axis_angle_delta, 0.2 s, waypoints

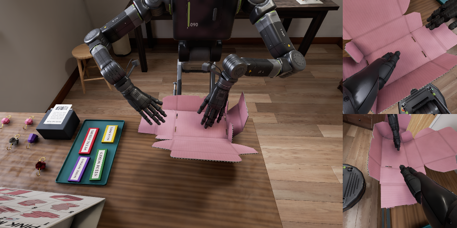R 421 -247 832, -21 0 -98, 51 86 -10, 28, tips 55 104 74, 27 143 97, 4 150 106, -18 145 98, -40 121 87. L 372 18 828, -49 -30 -81, -87 13 48, 30, tips 55 -104 75, 27 -143 97, 7 -155 100, -15 -143 100, -40 -122 86. Base. Camera 1008 -70 1454, -67 -8 -74, -7 100 -4

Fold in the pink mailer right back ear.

right position: 2.6 -4.5 -1.5; rotation: 0.21 -0.54 0.81 14.8; gripper: 2.6; thumb: 0.0 0.0 0.0; middle: 0.0 -0.1 0.0; ring: 0.0 0.0 0.0; little: 0.0 0.1 -0.3
left position: -0.7 0.4 -1.7; rotation: 0.09 0.99 -0.08 1.8; gripper: 2.9; index: 0.0 0.0 0.0; middle: -0.2 0.2 0.2; ring: -0.4 -0.2 -0.4; little: 0.0 0.0 -0.1
base: 0.0 0.0 0.0
